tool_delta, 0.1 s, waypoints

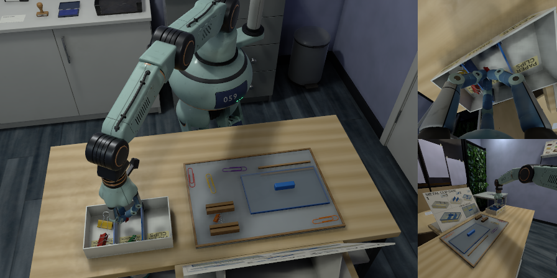R -234 922 618, 0 100 0, 62 0 -78, 2, tips 0 -9 145, 7 4 144, -8 5 146. Base. Camera 982, 0 72 70, 100 1 0

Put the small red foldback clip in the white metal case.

R500500518500501501498t501502499i498498499m501501500 B500500500
